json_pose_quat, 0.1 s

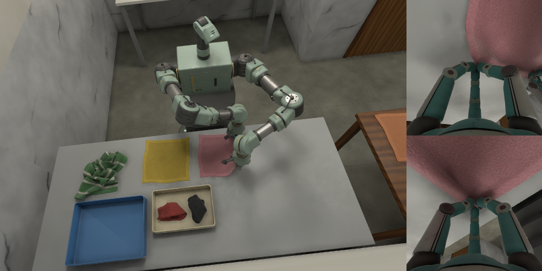R 322 138 817, 0 0 -100, -97 -25 0, 5, tips 0 -8 147, 10 7 147, -9 6 147. L 516 128 866, 0 1 -100, -71 -70 0, 3, tips 0 15 144, 7 0 147, -6 -1 147. Base. Camera 955 -42 2029, -48 0 -88, 9 99 -5
{"right": {"position": [0.322, 0.138, 0.817], "rotation": [0.001, 0.791, -0.611, 0.001], "gripper": 0.005, "thumb": [0.000, -0.008, 0.147], "index": [0.010, 0.007, 0.147], "middle": [-0.009, 0.006, 0.147]}, "left": {"position": [0.516, 0.128, 0.866], "rotation": [0.002, -0.922, 0.387, 0.002], "gripper": 0.003, "thumb": [0.000, 0.015, 0.144], "index": [0.007, 0.000, 0.147], "middle": [-0.006, -0.001, 0.147]}, "base": [0.000, 0.000, 0.000]}

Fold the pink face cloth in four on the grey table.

{"right": {"position": [0.322, 0.138, 0.814], "rotation": [0.002, 0.791, -0.611, 0.001], "gripper": 0.031, "thumb": [0.000, 0.019, 0.128], "index": [-0.021, -0.012, 0.120], "middle": [0.023, -0.013, 0.119]}, "left": {"position": [0.517, 0.129, 0.866], "gripper": 0.029, "thumb": [0.000, -0.006, 0.132], "index": [-0.027, 0.016, 0.118], "middle": [0.026, 0.015, 0.118]}}
